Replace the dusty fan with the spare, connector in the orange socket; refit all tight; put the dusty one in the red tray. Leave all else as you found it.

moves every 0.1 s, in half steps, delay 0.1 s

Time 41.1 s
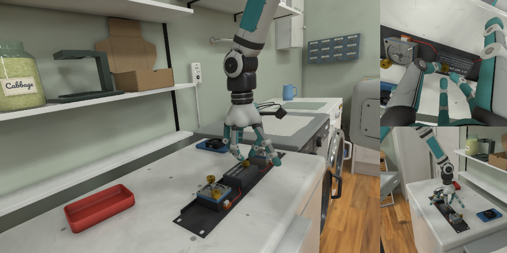C514 R532558394500600500402500480026t500478646i608465633m513518647r488517646l392465634e569412348

R516492520500588500500i502499498l497499497
R516496522500596500500i502499498
R516498520500598500500i504499496
R516498520500598500500i503499497
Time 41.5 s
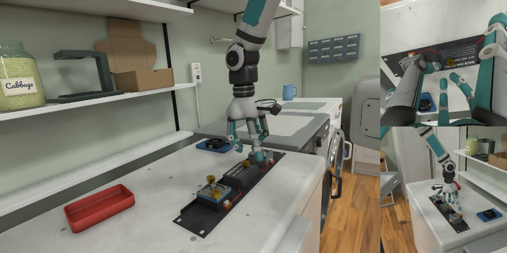C514 R535556398500600500408500539027t500478646i610464631m513518647r487518646l388463630e572412349

R516498520500598500500
R516498522500598500500
R516498522500598500500
R516498520500598500500
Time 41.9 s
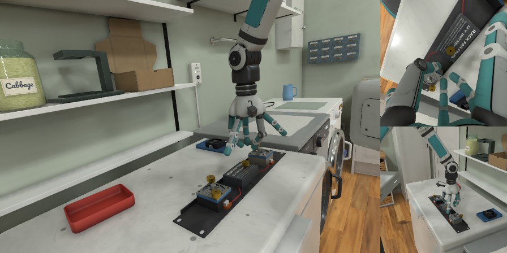C514 R538556404500600500460500592027t500478646i611464631m512518647r487518646l387463629e573412351

R516498520500598500500
R516498520502598500500
R516498520502598500500
R516498520500598502500
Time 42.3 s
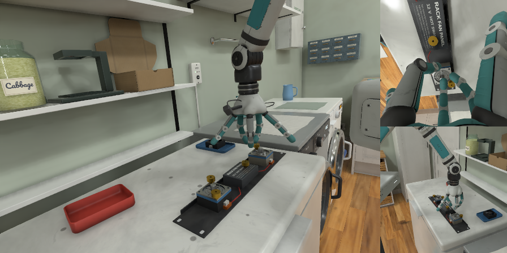C514 R541556409500600500534500594027t500478646i611464630m512518647r487518646l387463629e574414354

R516498522500598502500
R516498522500598500500
R516498520500598500500
R516498520500598500500
